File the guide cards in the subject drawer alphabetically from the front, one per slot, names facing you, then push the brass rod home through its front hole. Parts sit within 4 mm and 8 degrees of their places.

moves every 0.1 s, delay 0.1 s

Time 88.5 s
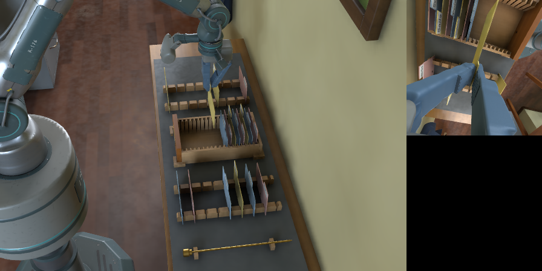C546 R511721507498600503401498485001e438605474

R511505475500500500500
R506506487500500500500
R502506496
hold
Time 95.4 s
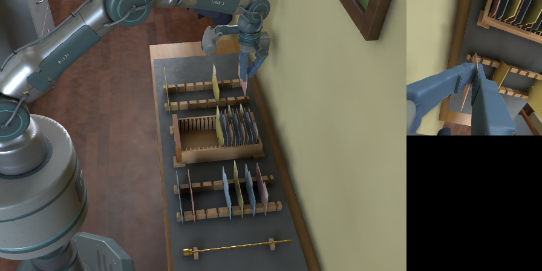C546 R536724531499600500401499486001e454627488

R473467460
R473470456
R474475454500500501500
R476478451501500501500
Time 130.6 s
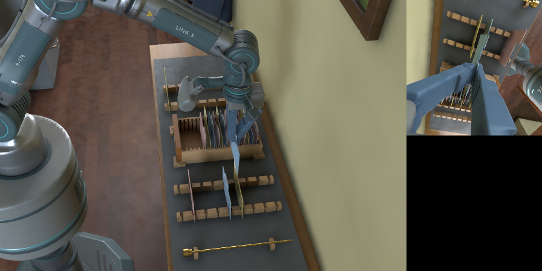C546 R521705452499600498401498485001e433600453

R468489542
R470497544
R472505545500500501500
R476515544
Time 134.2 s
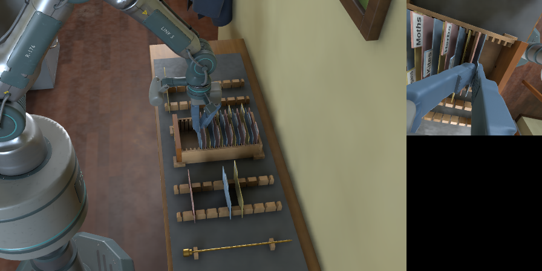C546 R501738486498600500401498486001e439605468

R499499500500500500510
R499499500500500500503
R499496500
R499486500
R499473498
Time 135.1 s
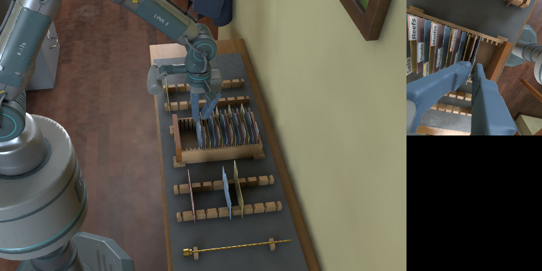C546 R502721481498600500401498486008e430598463

R518488456
R522500455
R524511456
R526516459
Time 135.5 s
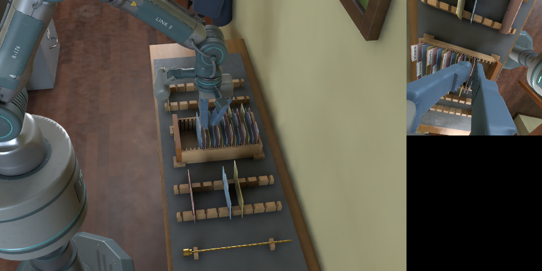C546 R510719465497600501401498486008e435601456

R527518463
R526518466
R522516473
R517513480499500499500
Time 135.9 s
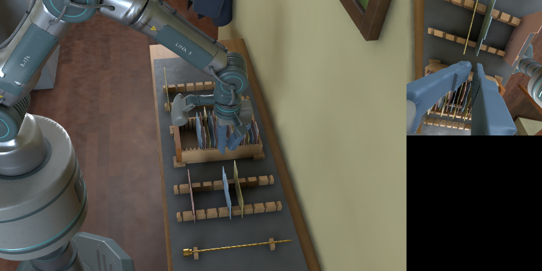C546 R522727450497600501401497486008e446608450

R511508489
R505505495
hold
hold
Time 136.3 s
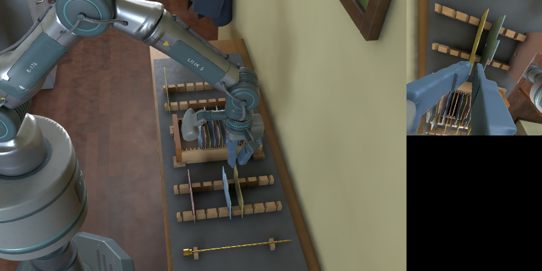C546 R526730446497600500401498485008e449611449

R499499501
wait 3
R498498501
R498498502
hold
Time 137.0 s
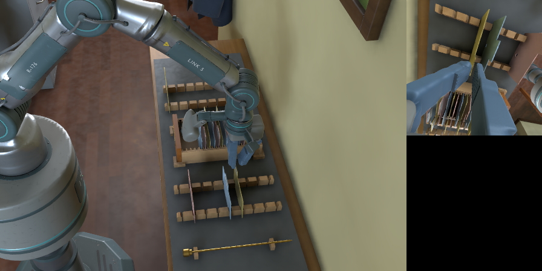C546 R526730446498600500401498486008e449611449

hold
hold
R499509500
R499518500
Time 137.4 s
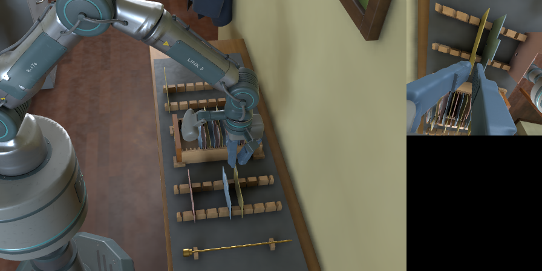C546 R526731446498600500401498486008e449612449

R501521500
R503516501
R503510501
R503505501
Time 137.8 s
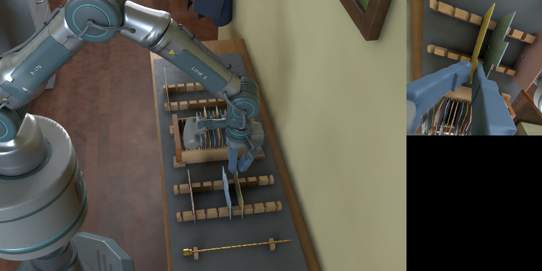C546 R527739446498600500401498486008e453616449

hold
hold
hold
R499499501500500500492
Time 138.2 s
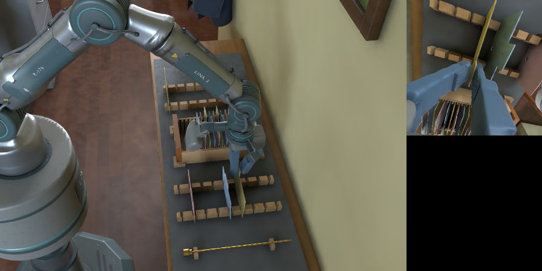C546 R528740446498600500401498486008e454616449

hold
hold
hold
hold
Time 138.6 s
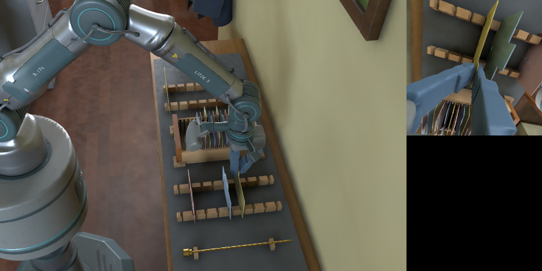C546 R528740447498600500401498486001e454616449

hold
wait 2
R498485500
R498470501
R496455503499500500500
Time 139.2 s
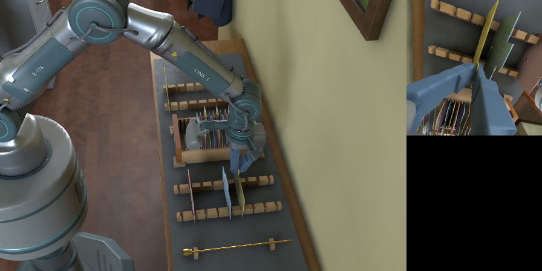C546 R528735446498600500401498486001e451614449

R492449507
R485447515499500500500
R478450523
R472457531499500500500
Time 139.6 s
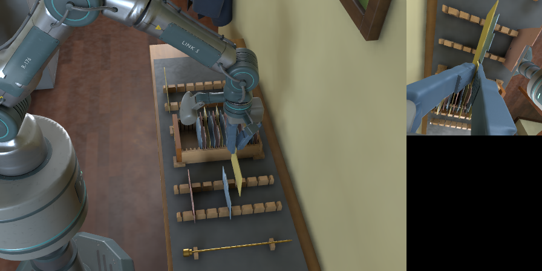C546 R523714452498600499401498486001e439604452

R469465536
R467474542
R467481547500500500500
R469490550
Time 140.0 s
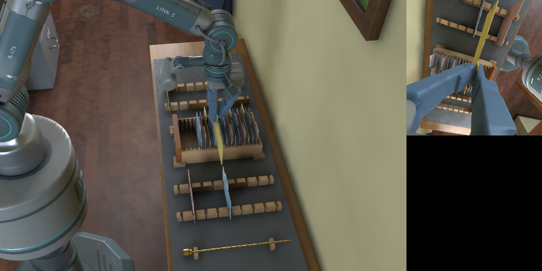C546 R510703468499600497401498486001e426596458

R471499552500500501500
R475512551500500501500
R479523548
R485534539500500500500
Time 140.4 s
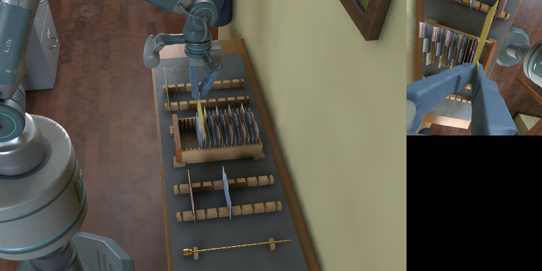C546 R499707488498600496401498486001e421594465

R490539529
R495537517500500500500
R498529508
R499519501
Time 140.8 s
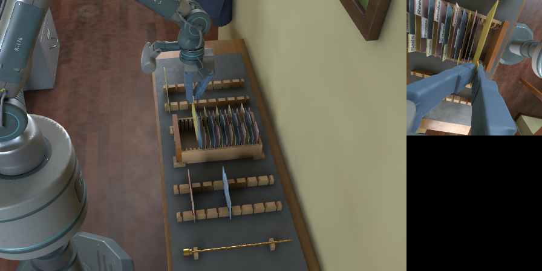C546 R497723497498600495401498486001e427598471

R498511499
R499504499
hold
hold
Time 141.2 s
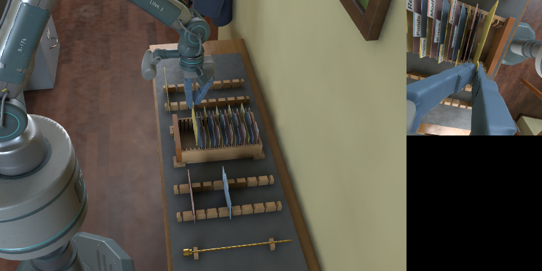C546 R496725497499600495401498486001e429599472

hold
hold
hold
R499499499
R500499498
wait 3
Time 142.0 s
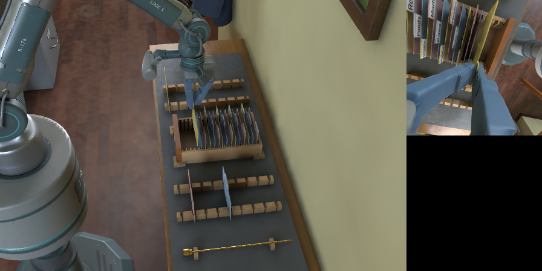C546 R497725496498600495401498486001e429599471

R498503500
R498507500499500500500
R498508501
R499506502
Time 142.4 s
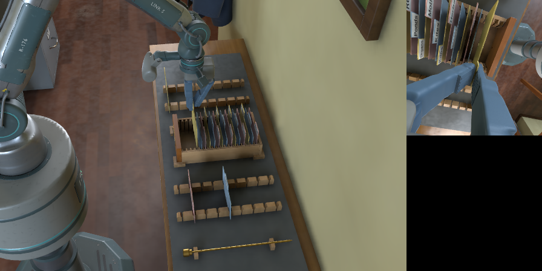C546 R496728497498600494401498486001e430600472

R499507501502500500500
R499511499503500500500
R499517497504500500500
R499520497503500500500
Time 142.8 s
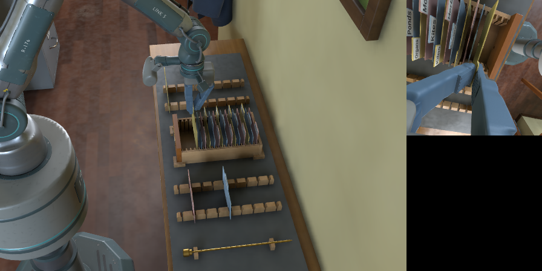C546 R496732497498600498401498486001e433602472

R499518498
R499513499
hold
R499501499
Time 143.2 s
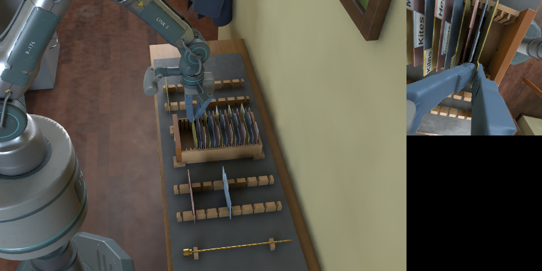C546 R496738496498600499401498486001e436604473

hold
hold
R499499500500500500510
R499499500500500500503
R499497500
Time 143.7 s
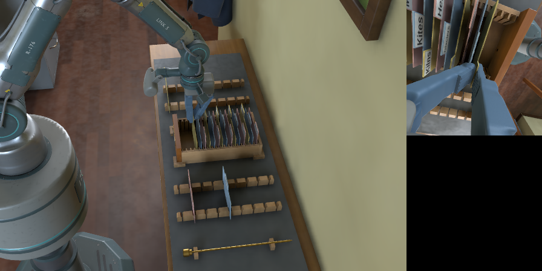C546 R495738496497600499401497486010e436604473

R503486500
R502474498
R498459492
R497455484
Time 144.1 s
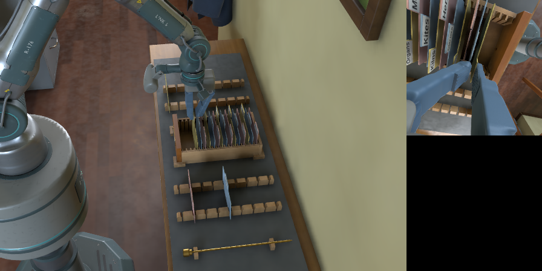C546 R497732496498600499401498486008e431600471

R498462469
R500474456
R500487447
R499496445
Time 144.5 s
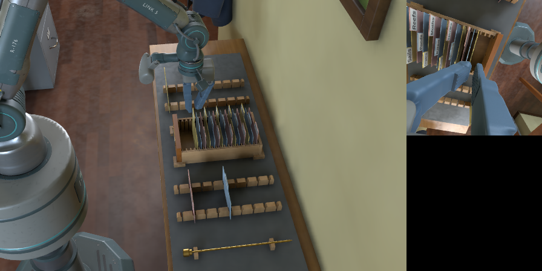C546 R497718482498600500401498486008e424595462

R499503444
R499506444
R499509444
R499511445
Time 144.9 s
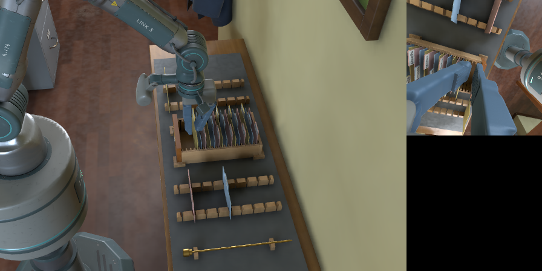C546 R497719459498600500401498486008e424595453

R499512446
R499513446
R499514448
R500514450
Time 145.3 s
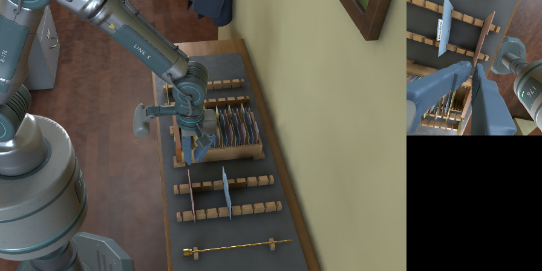C546 R497724437498600501401498486008e428597444

R499512459
R499509469
R499506482
R499504491
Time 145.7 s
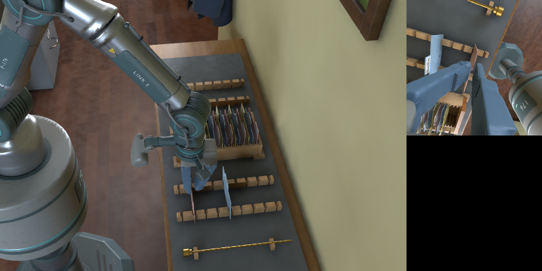C546 R498730421498600500401498486008e431599438

R499502497
hold
hold
hold
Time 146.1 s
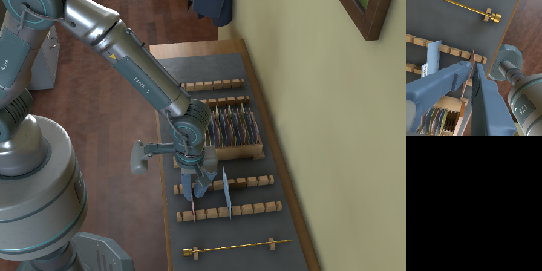C546 R498730420498600500401498486008e432600438

hold
hold
R498499502
hold
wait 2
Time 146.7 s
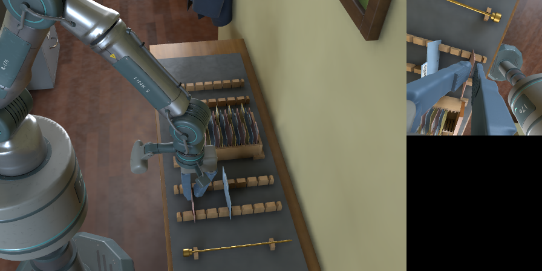C546 R497730420498600500401498486008e432600438

R499508501
R499517501
R501521501
R502516500
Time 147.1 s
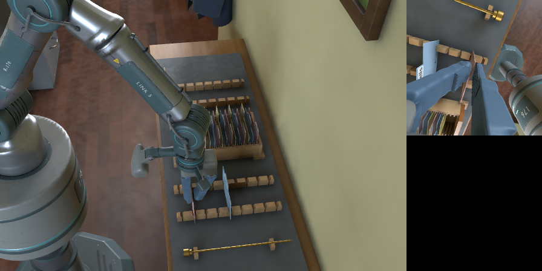C546 R498736420498600500401498486008e435602437

R503510501
R502505501
R501502501
hold
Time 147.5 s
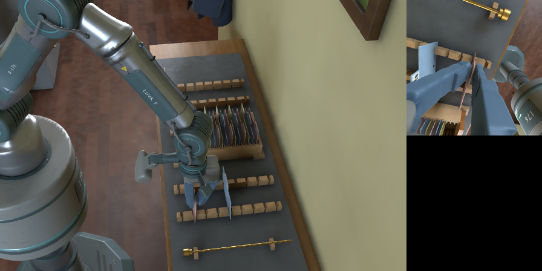C546 R499740421498600500401498486008e438604437

hold
R499498501500500500492
hold
hold
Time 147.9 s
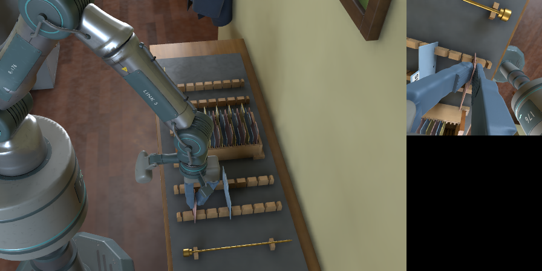C546 R499740421498600500401498486001e438604437

hold
hold
hold
R499485500
R499472503
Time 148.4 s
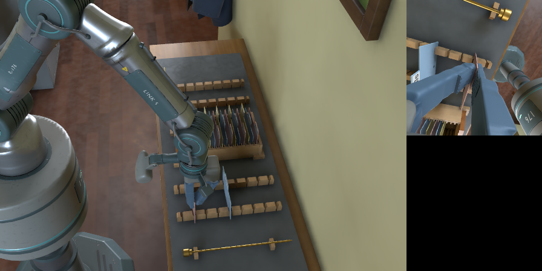C546 R499738421498600500401498486001e437604437

R497464515
R495467530499500500500
R495474542
R496481549499500500500
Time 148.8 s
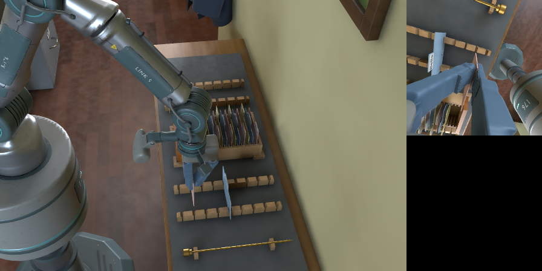C546 R498725431498600498401498486001e429597443

R496487553
R496490554500500500500
R497492554
R497494553500500500500
